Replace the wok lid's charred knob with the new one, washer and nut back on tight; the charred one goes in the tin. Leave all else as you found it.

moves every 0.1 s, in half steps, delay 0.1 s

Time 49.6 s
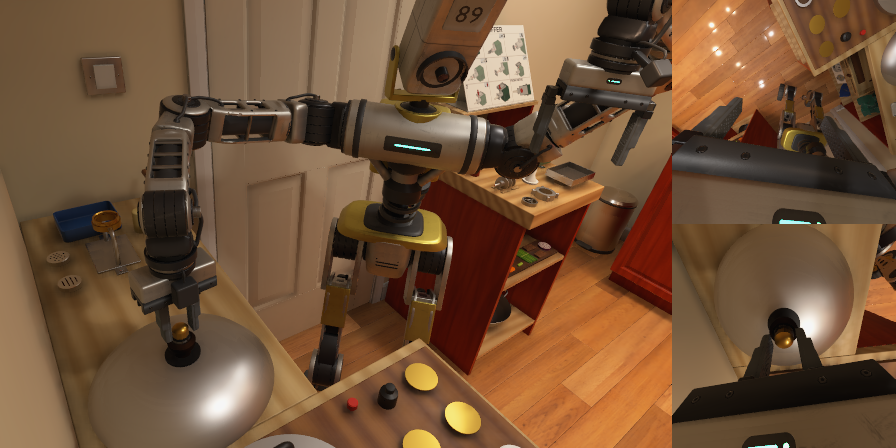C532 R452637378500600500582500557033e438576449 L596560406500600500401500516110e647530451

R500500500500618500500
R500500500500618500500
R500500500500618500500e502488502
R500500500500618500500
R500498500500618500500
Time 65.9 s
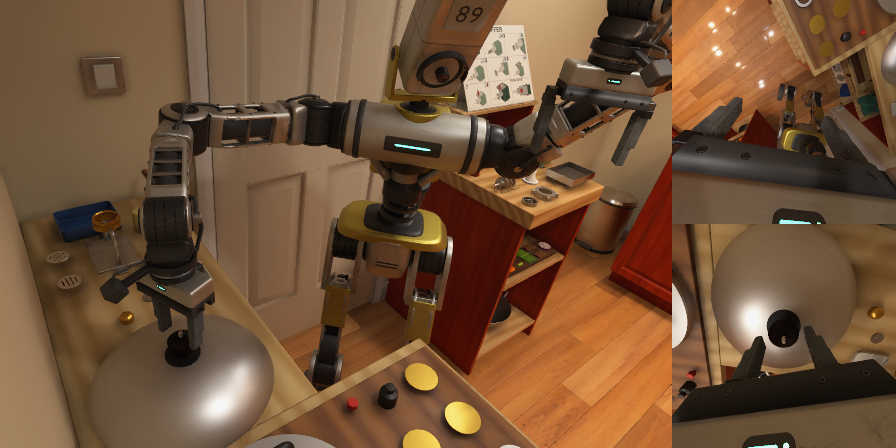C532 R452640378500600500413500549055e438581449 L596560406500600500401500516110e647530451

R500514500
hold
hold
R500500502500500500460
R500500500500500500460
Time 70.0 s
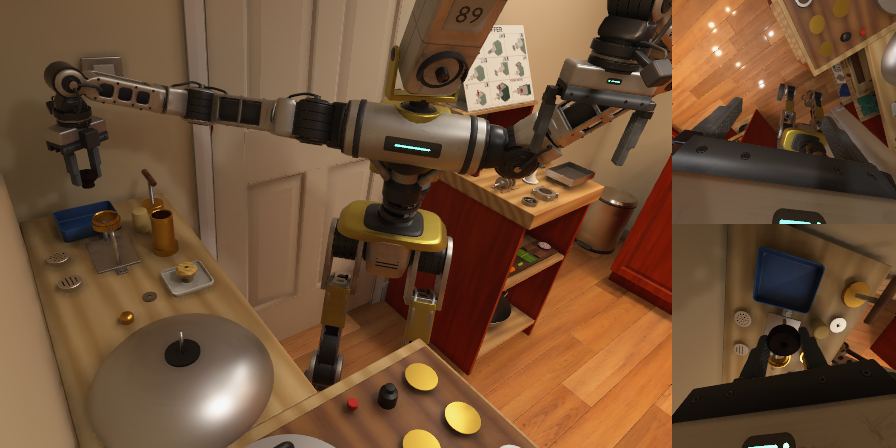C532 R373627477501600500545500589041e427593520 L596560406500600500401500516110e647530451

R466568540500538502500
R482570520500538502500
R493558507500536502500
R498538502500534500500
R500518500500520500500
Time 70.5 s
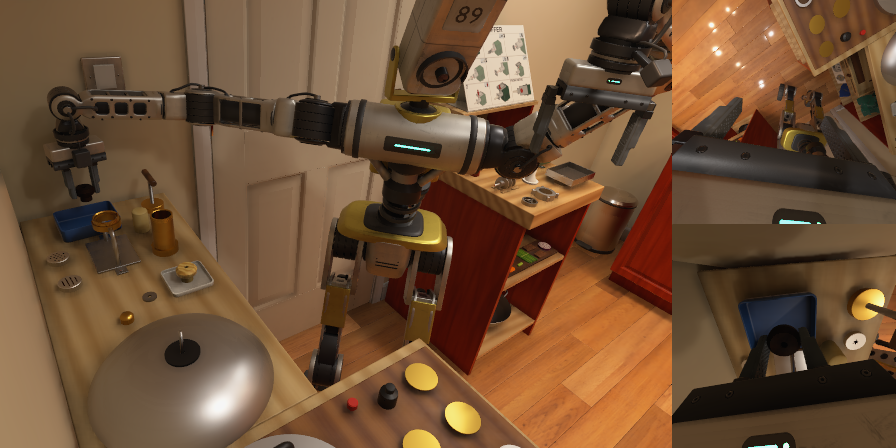C532 R364644487500600500573500569041e428594522 L596559406500600500401500516110e647530451

hold
hold
R500500500500500500500
R500502498
R502510484
R505520471
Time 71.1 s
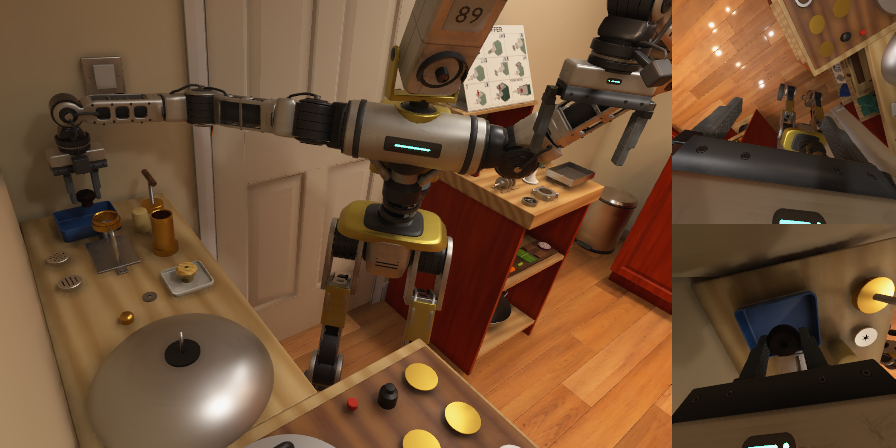C532 R364646487500600500579500562041e428594522 L596560406500600500401500516110e647530451

R504542479
R501560494e499514494
R498554500e499514494
R498536498498500500511e500504496
R500518500
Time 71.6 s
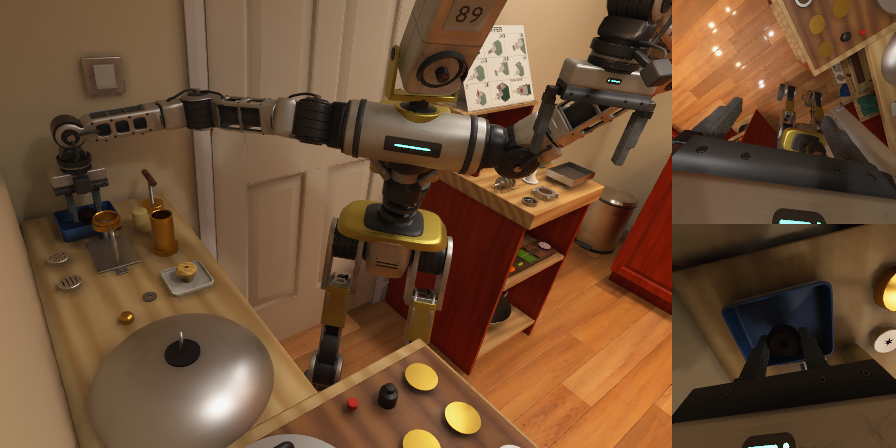C532 R365658483500600500579500562041e427596519 L596559406500600500401500516110e647530451

hold
hold
hold
hold
R500488500
R500476500
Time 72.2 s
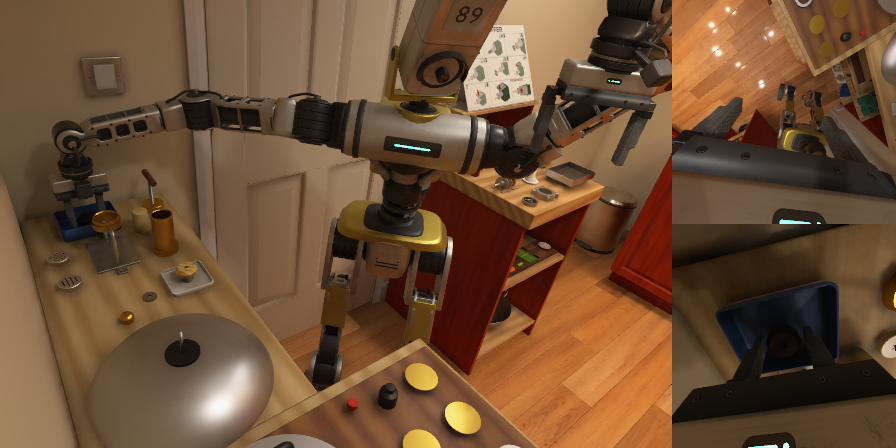C532 R365660483500600500579500562052e427596519 L596560406500600500401500516110e647530451

R500462500
R502448500500500500503
R506428497
R513412493
R530412483e503498508
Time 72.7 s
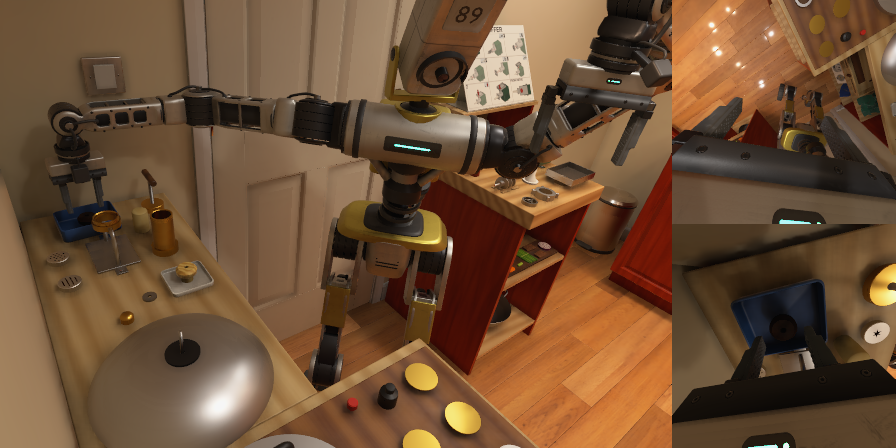C532 R365647483500600500579500562055e427594521 L596560406500600500401500516110e647530451

R549424473e503504510
R566444463e508498519
R577464453e509482523
R585482451e509476523
R589494448
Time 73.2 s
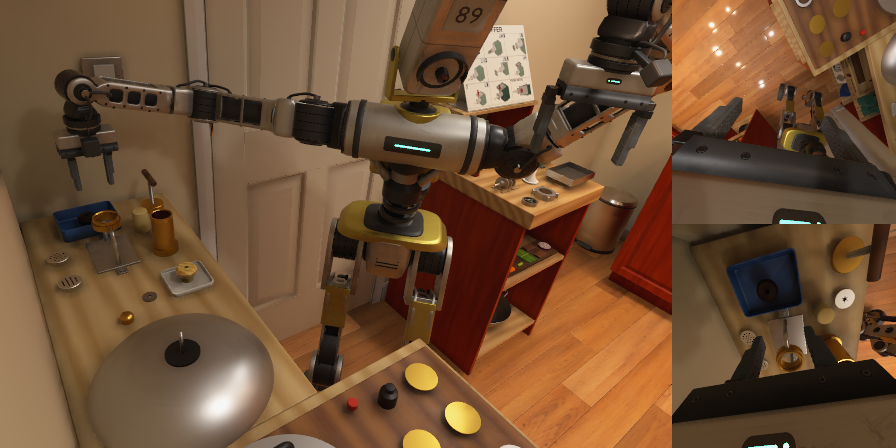C532 R379629475499600500579501562055e429592525 L596560406500600500401500516110e647530451

R589500448
R589502448
R591502448
R591502448
R589502448e489500477
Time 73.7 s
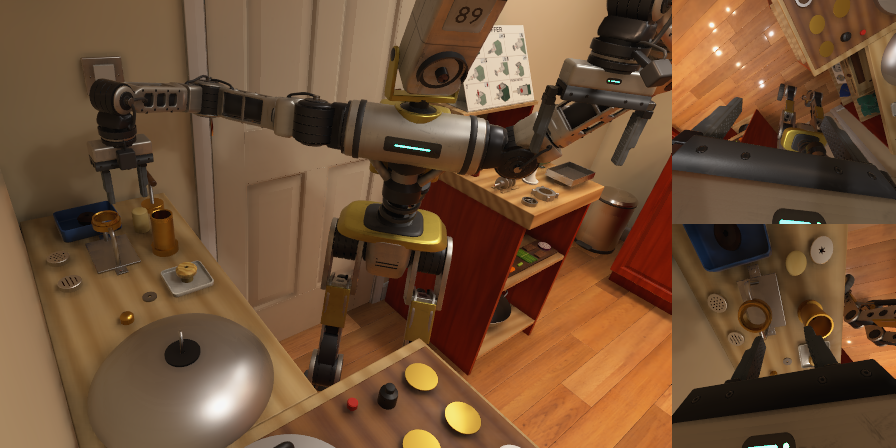C532 R403628461499600500579501562055e430590527 L596559406500600500401500516110e647530451

R589504448e487500469
R587512448e486496467
R585524451e488496463
R574544458
R559560468
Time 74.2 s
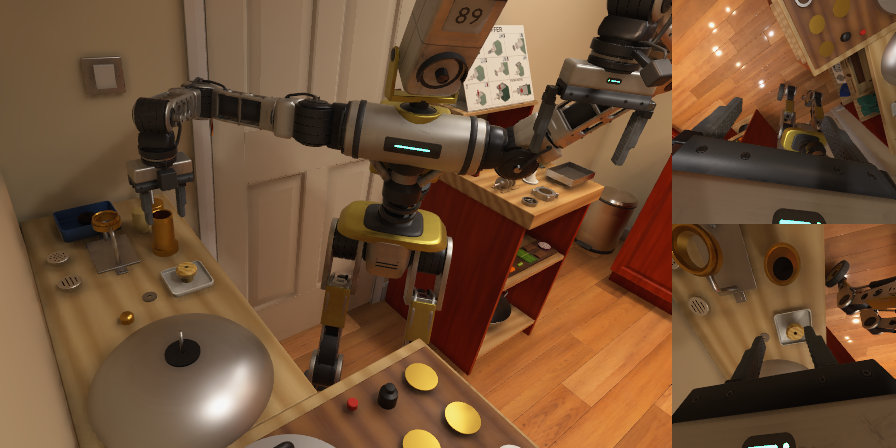C532 R427631448500600500579500561055e426589519 L596559406500600500401500516110e647530451

R538568480
R519564490
R506550495
R502534500
R500516500
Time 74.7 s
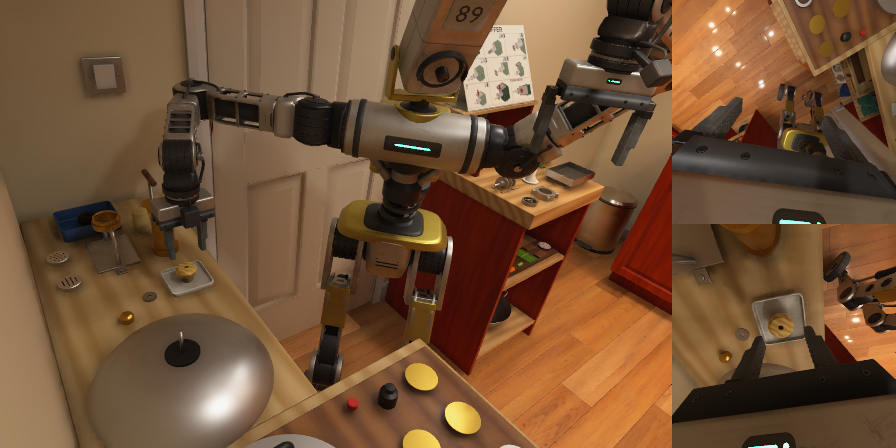C532 R436647443500600500579500562055e425588514 L596560406500600500401500516110e647530451

hold
hold
R496512496
R493524495
R494536497
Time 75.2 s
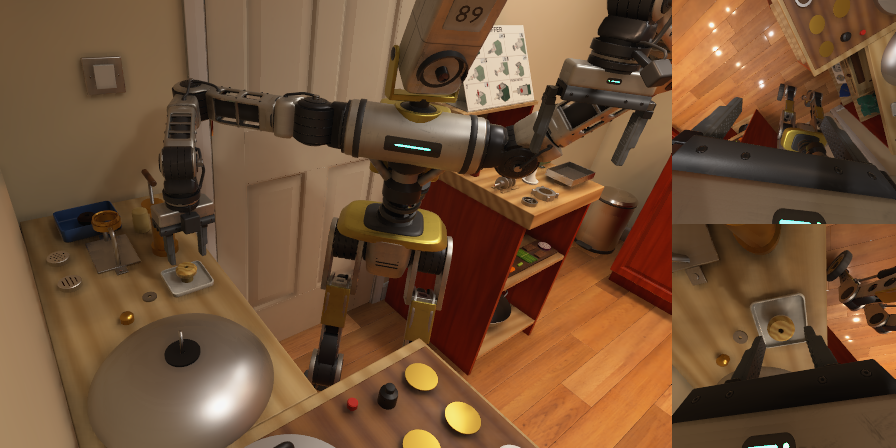C532 R436650442500600500579500562055e425588513 L596559406500600500401500516110e647530451

R498540498
R500534500
R500524498
R500514500
hold
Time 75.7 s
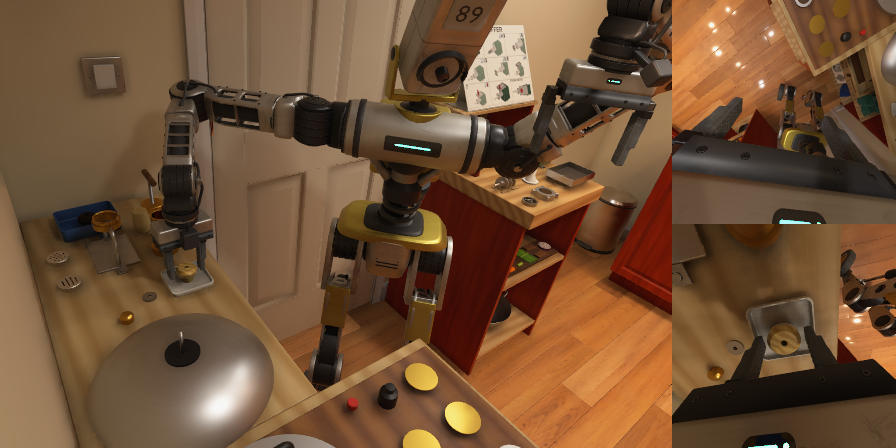C532 R435659442500600500579500562055e424588511 L596560406500600500401500516110e647530451

hold
R500498500500500500460
R500498500500500500460
R500500500500500500460
hold
R500500500500500500460
R500500500500500500490
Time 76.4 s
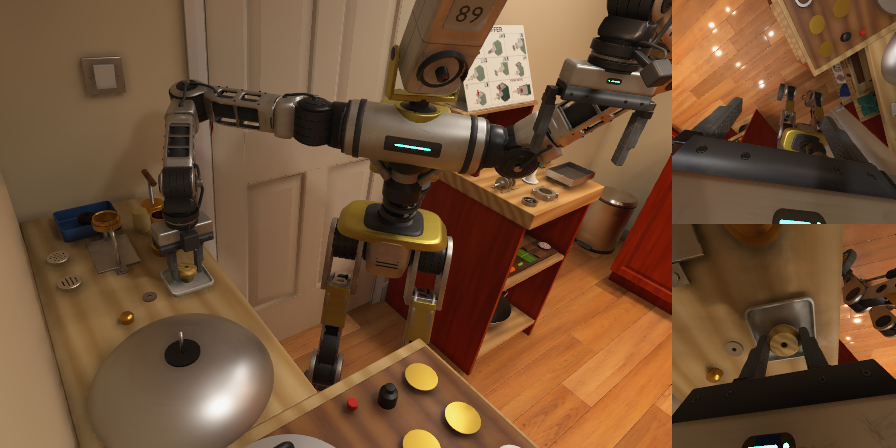C532 R435660442500600500579500562041e424588511 L596560406500600500401500516110e647530451

R500500500500500500490
R500500500500500500490
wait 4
R500484500
R500466498
R499442494
R497422486
R494416466
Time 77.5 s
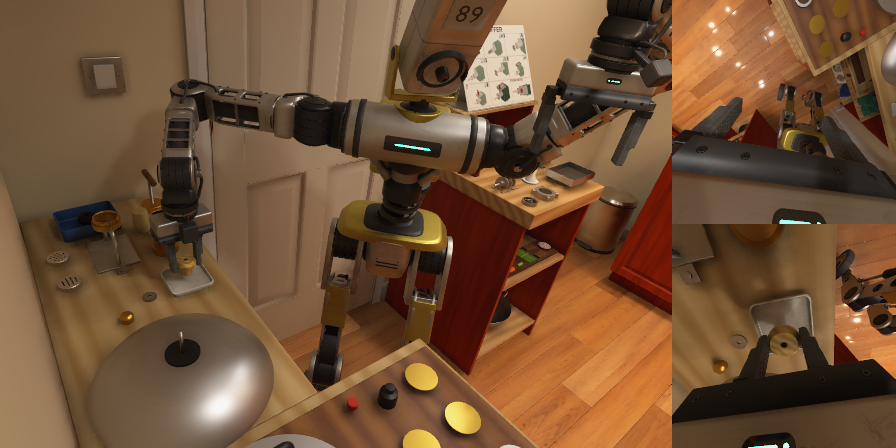C532 R435652441500600500579500562041e424588512 L596560406500600500401500516110e647530451

R492422445
R488440425
R487458413
R490470405
R497476402e507484401
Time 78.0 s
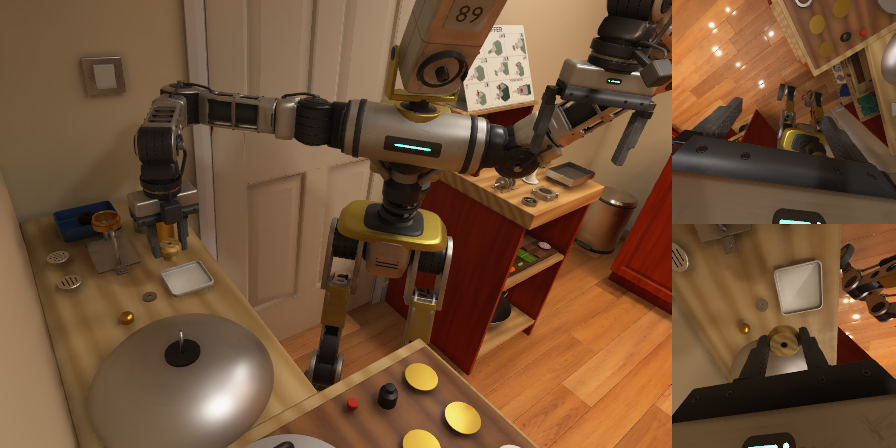C532 R433634425501600500579499562041e422586496 L596560406500600500401500516110e647530451

R509480400e513482400
R522480403e520480405
R536480408
R547480412
R556484418
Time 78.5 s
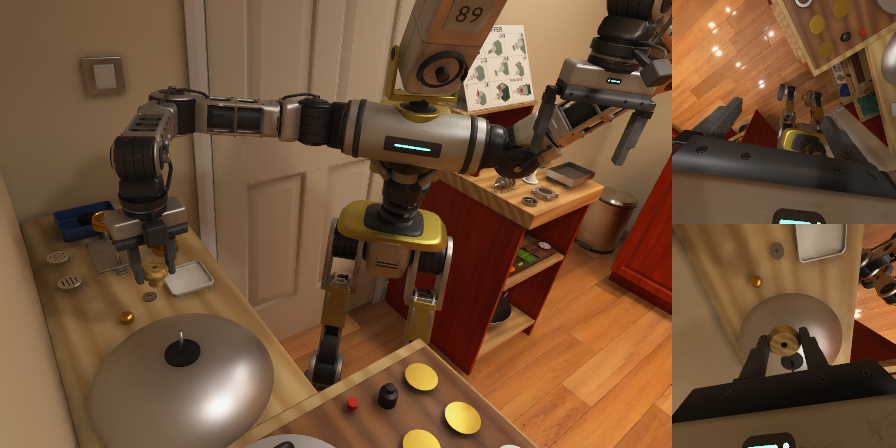C532 R437628399500600500579499562041e427581469 L596559406500600500401500516110e647530451

R558490423
R551502434
R539514450
R521524472
R507526489
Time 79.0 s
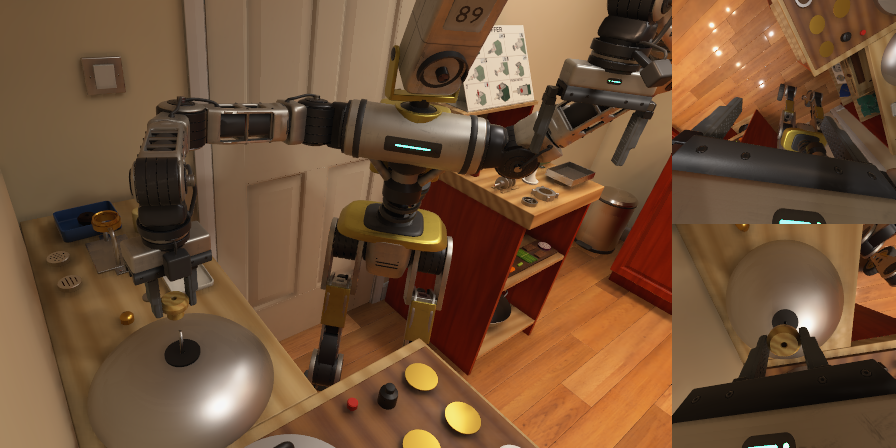C532 R451627380500600500579500562041e437579450 L596560406500600500401500516110e647530451

R500518500
hold
R500500500
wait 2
R500502500
R502506498
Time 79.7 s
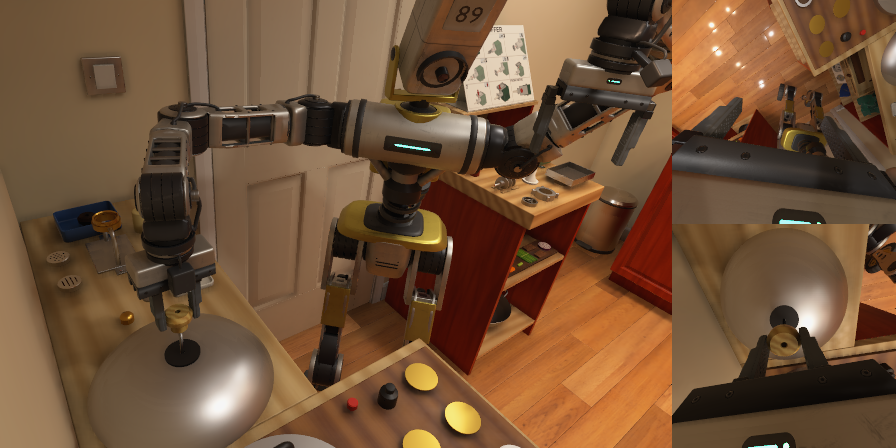C532 R452631378500600500579500562041e438581449 L596560406500600500401500516110e647530451

R502510500
R500510500
R500512500
R500512500
R500510500
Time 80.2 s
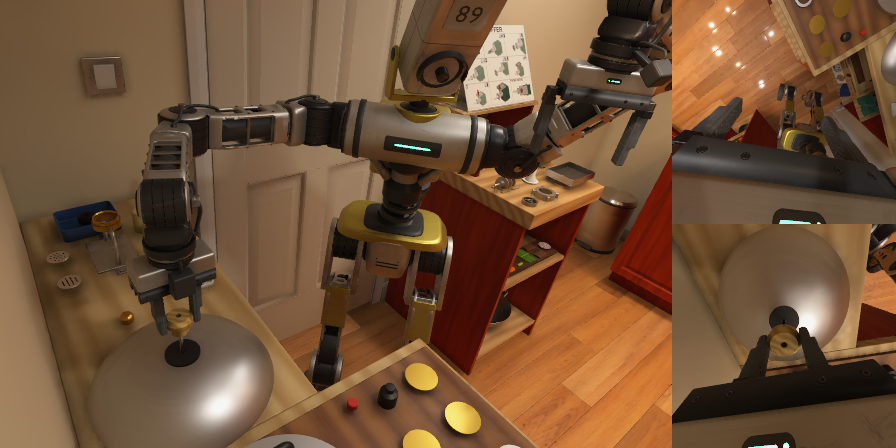C532 R452633378500600500579500562041e438582449 L596559406500600500401500516110e647530451

R500510500
R500510500
R500512500
R500512500
R500510500
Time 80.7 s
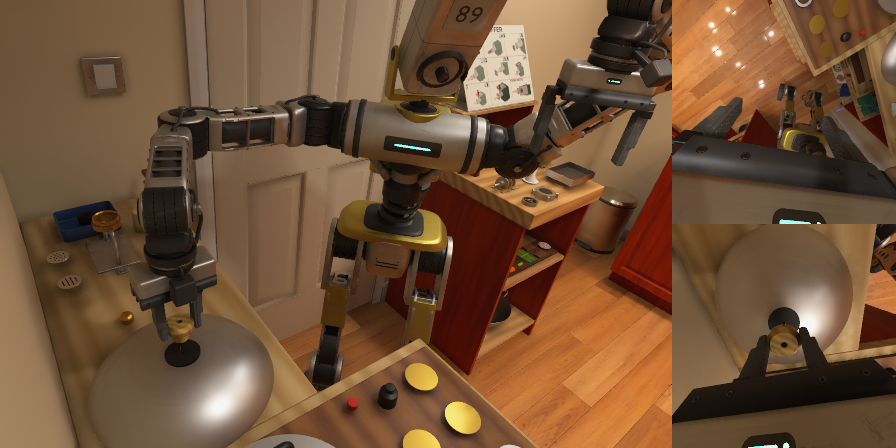C532 R452636378500600500579500562041e438583449 L596560406500600500401500516110e647530451

R500510500
R500512500
R500512500
R500510500
R500510500
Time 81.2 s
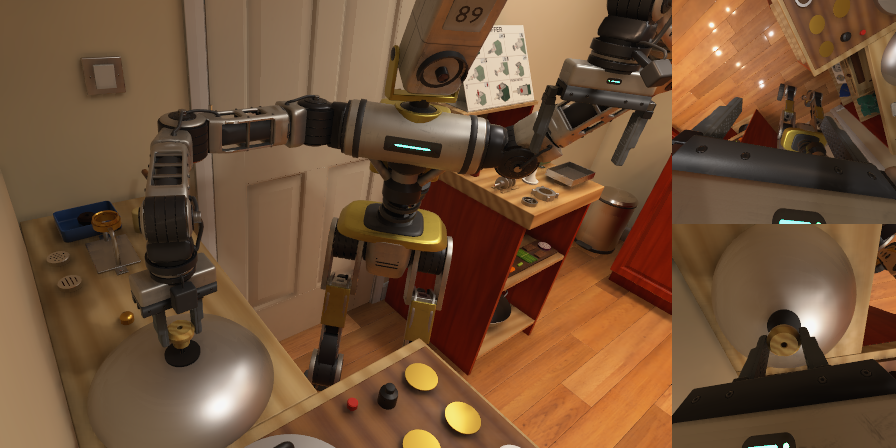C532 R452639378500600500579500562041e437584449 L596560406500600500401500516110e647530451

R500510500
R500510500
R500510500
R500512500
R500512500
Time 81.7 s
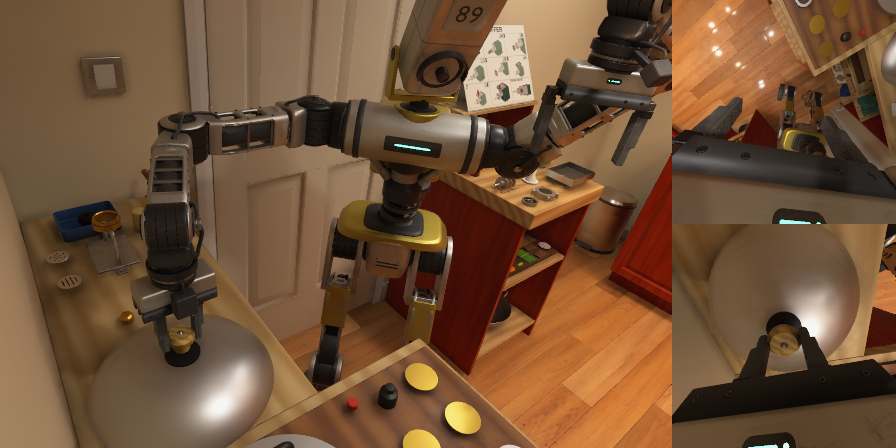C532 R452642378500600500579500562041e437585449 L596560406500600500401500516110e647530451

R500510500
R500508500
R500506500
hold
hold
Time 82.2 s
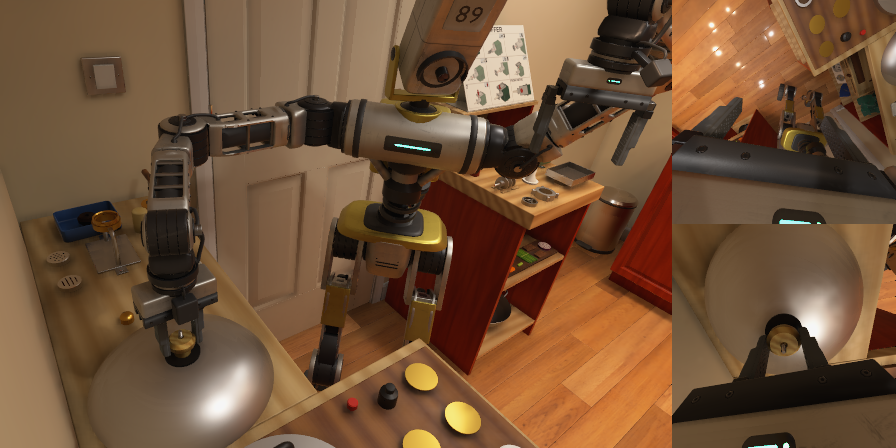C532 R452644378500600500579500562041e437586449 L596559406500600500401500516110e647530451

R500502500500500500510
hold
hold
hold
R500494500
R500482500
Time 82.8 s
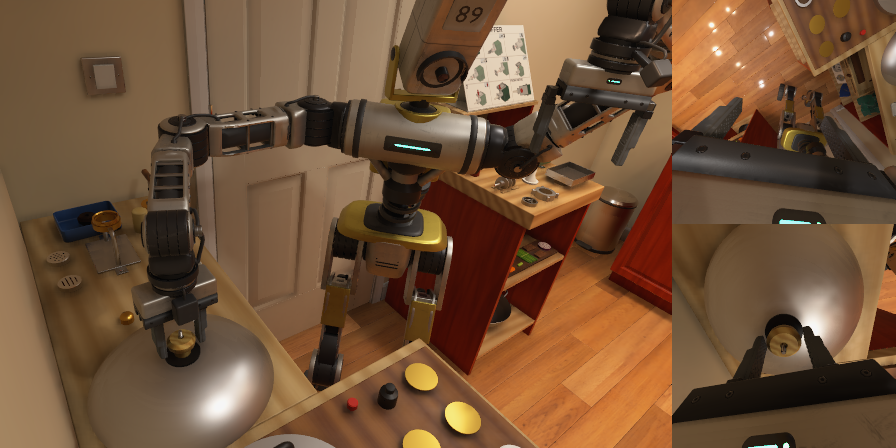C532 R452644378500600500579500562051e437587449 L596560406500600500401500516110e647530451

R500462500
R500446500
R488448519500500500487
R467462552
R450484576
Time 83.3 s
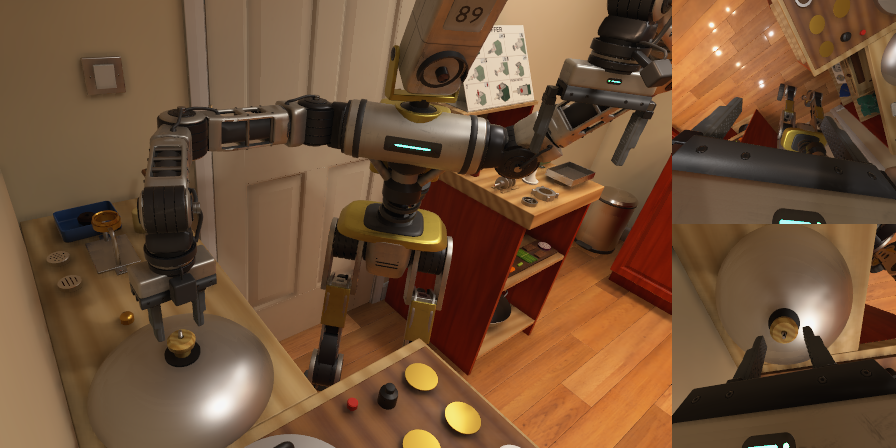C532 R451634380500600500579500562046e436583451 L596560406500600500401500516110e647530451

R443502587
R443516589
R443520587
R443522587
R445526586
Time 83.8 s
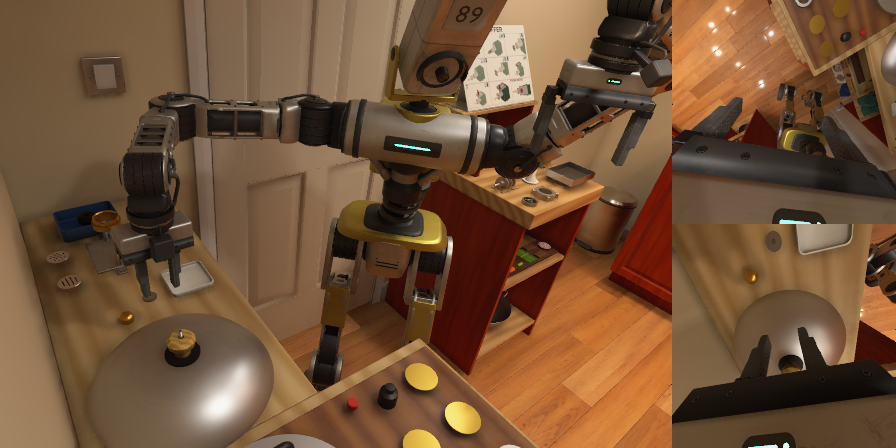C532 R436635402500600499579501562038e425584474 L596560406500600500401500516110e647530451

R447536584
R450548578
R460558561
R474564539
R486558520
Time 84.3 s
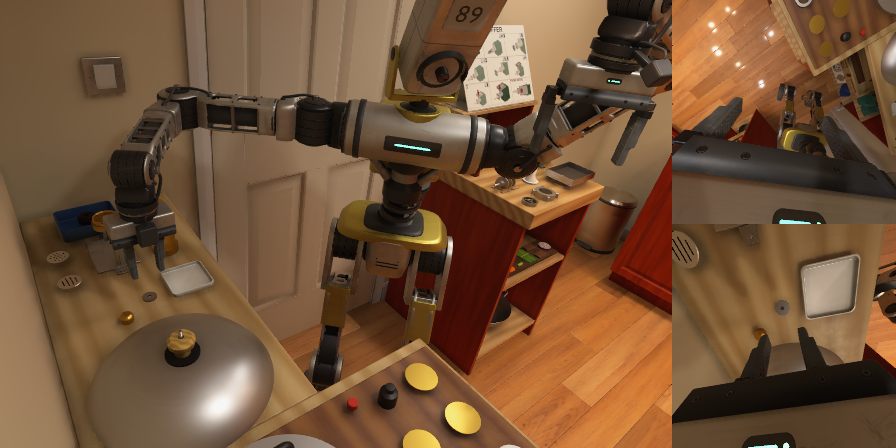C532 R423646423500600499579500562038e422587496 L596559406500600500401500516110e647530451

R495544509
R498528502
hold
hold
hold
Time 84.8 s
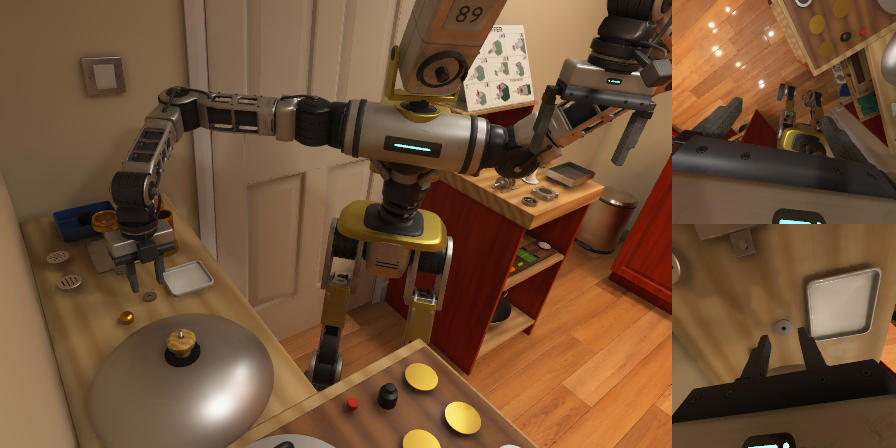C532 R421656426500600500579500562038e422588497 L596560406500600500401500516110e647530451

hold
R500518500
R500536500
R500540502
R500532502
R500518500
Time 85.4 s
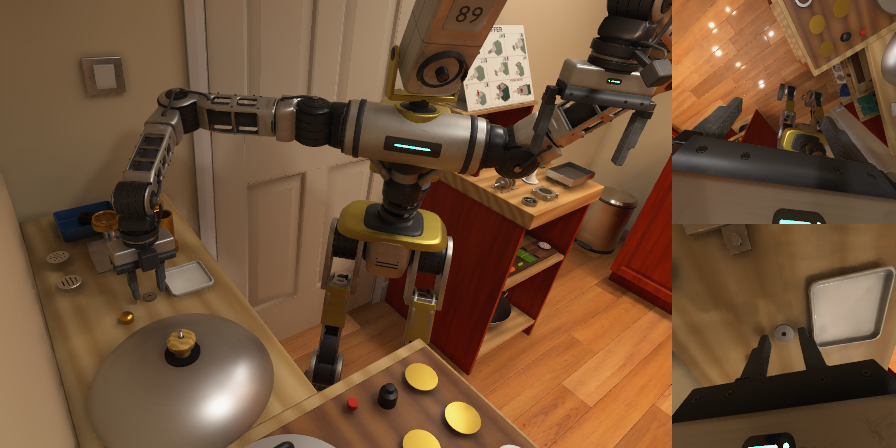C532 R421662426500600500579500562038e422589496 L596560406500600500401500516110e647530451

R500506500
hold
R500502500500500500461
hold
hold
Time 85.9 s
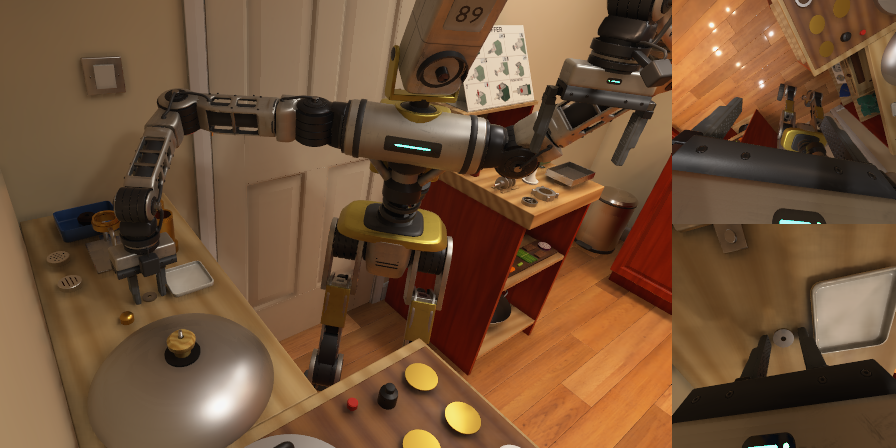C532 R421664426500600500579500562037e422589496 L596560406500600500401500516110e647530451

hold
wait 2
R500492500
R500478500
R502450496
R507426489
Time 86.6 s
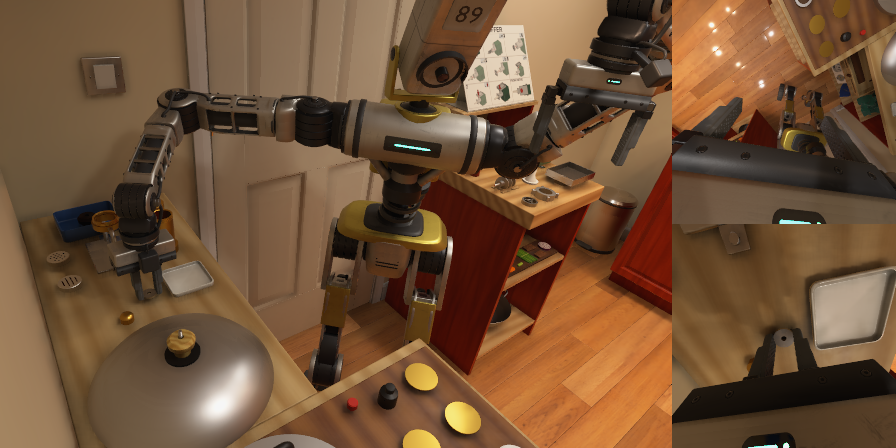C532 R421661426500600500579500562025e422589496 L596560406500600500401500516110e647530451

R516414476
R526414461
R536426444e502484443 Le498500500
R545440431
R550454420
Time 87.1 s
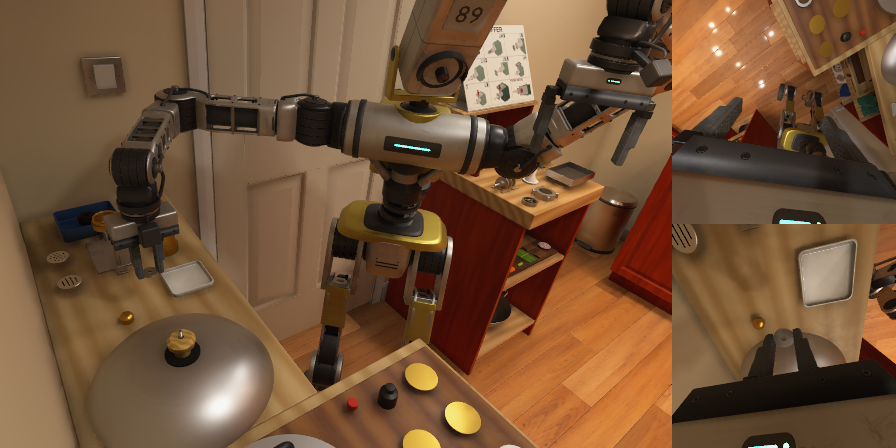C532 R427639416500600500579500562025e422586490 L596560406500600500401500516110e647530451

R554468418
R555474416
R555476414
R555480414
R556484418
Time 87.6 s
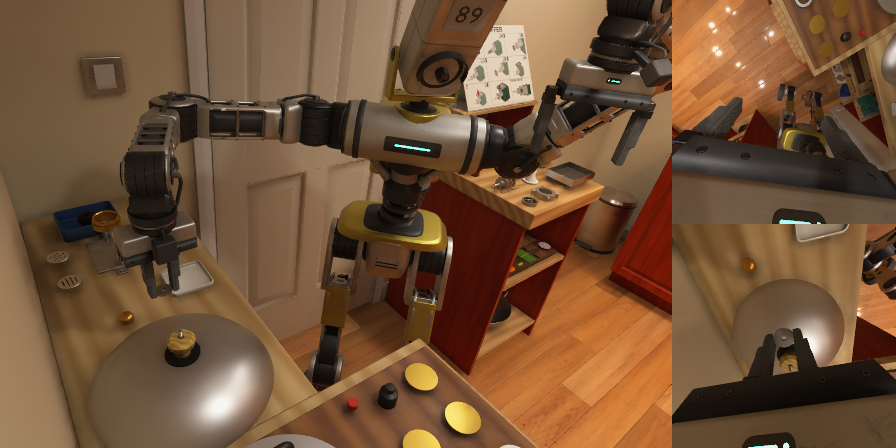C532 R442631393500600500579500562025e428582466 L596559406500600500401500516110e647530451

R549496428
R538508442
R520520466
R507526487
R500518500
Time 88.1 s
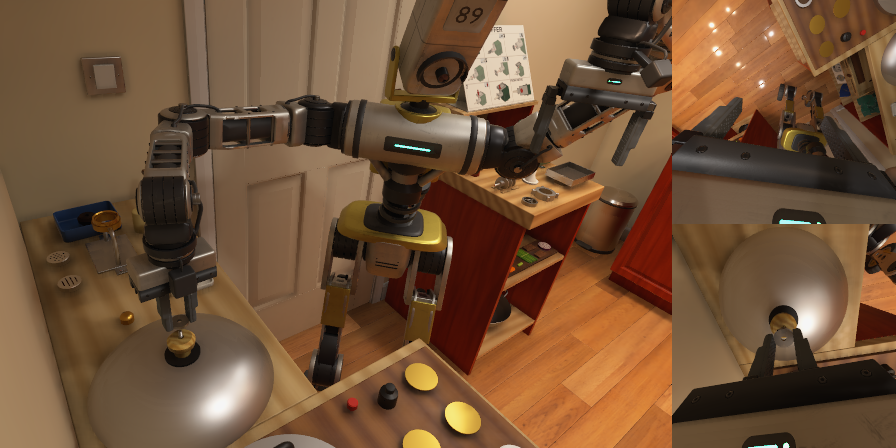C532 R452632378500600500579500562025e438582449 L596560406500600500401500516110e647530451

hold
R500500500
hold
hold
R500504500
R500506500
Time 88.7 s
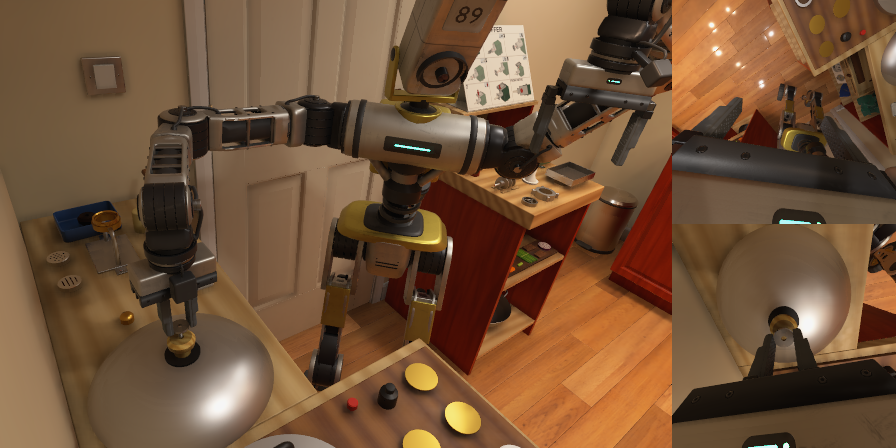C532 R452634378500600500579500562025e438583449 L596560406500600500401500516110e647530451

R500508500
R498508500
R498506500
R500504500
R500504500
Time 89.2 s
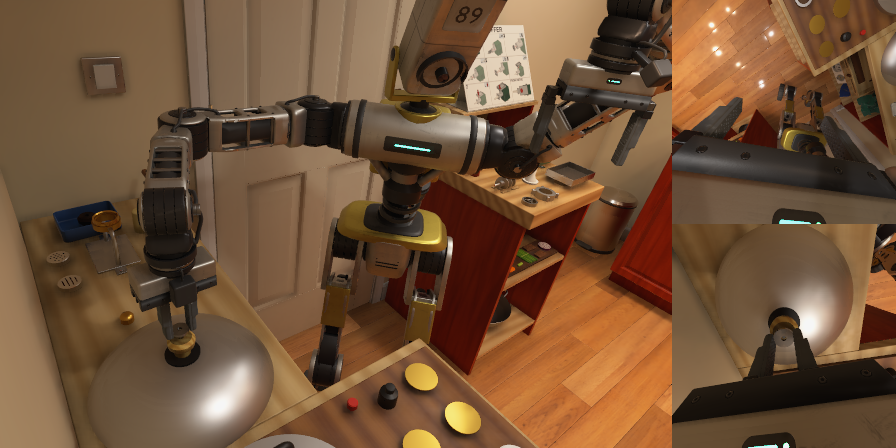C532 R452636378500600500579500562025e438583449 L596560406500600500401500516110e647530451

R500506500
hold
R500504500
R500506500
R500508500
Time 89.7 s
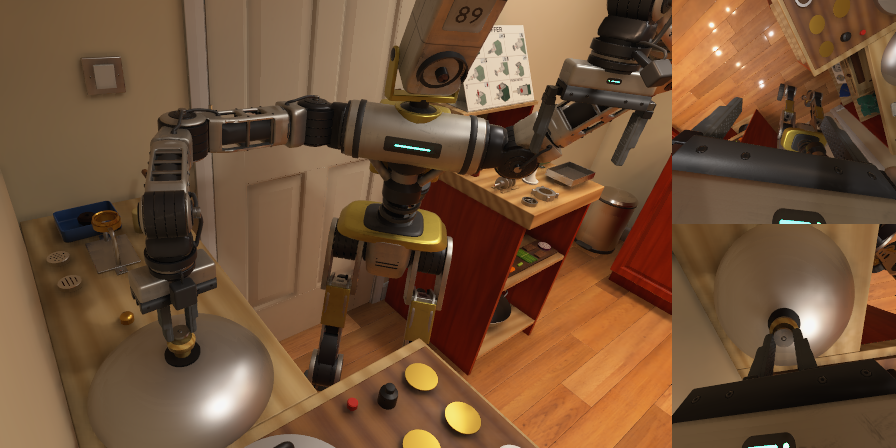C532 R452637378500600500579500562025e438584449 L596560406500600500401500516110e647530451

R500508500
R500506500
R500506500
R500508500
hold
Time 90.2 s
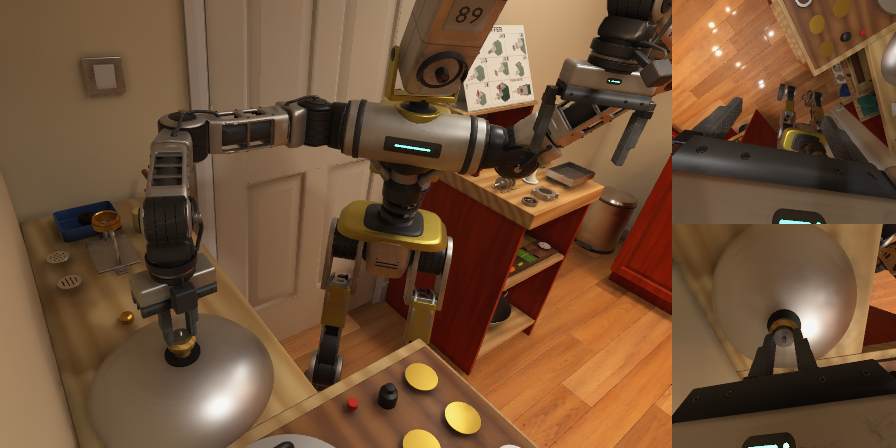C532 R452639378500600500579500562025e438585449 L596560406500600500401500516110e647530451

hold
R500502500500500500513
hold
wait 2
R500500500
R500482500
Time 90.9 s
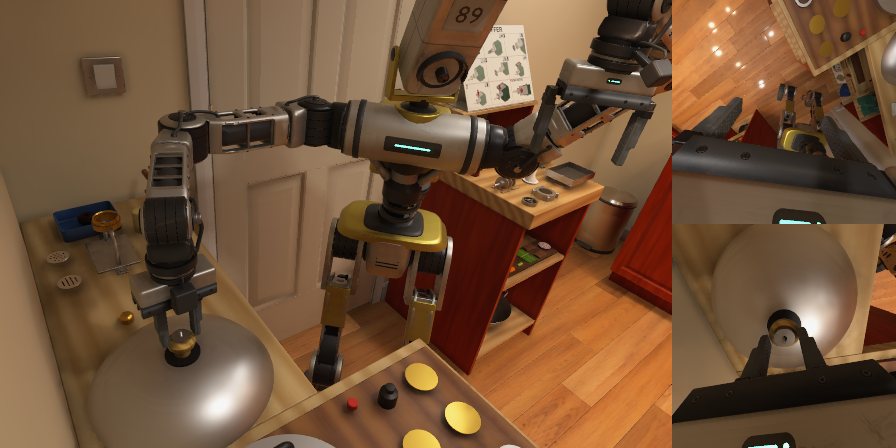C532 R452639378500600500579500562038e437585449 L596560406500600500401500516110e647530451

R496462504
R471462525e482480524
R443478550e465486552
R424498564
R421514569
